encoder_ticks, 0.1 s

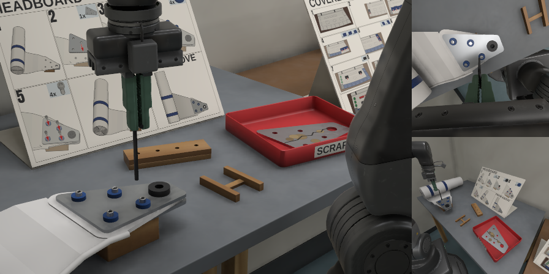R joints -66 1 90 0 90 -108, 250 260 192, 0 -1 -100, -12 -99 1, 4. Torso joints 319. Base. Camera -519 575 530, 81 -44 -40, -47 -88 1
1301,2058,3071,2044,3067,823,4,319,0,0,2048

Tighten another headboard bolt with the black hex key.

1301,2040,3087,2043,3068,612,0,319,0,0,2048
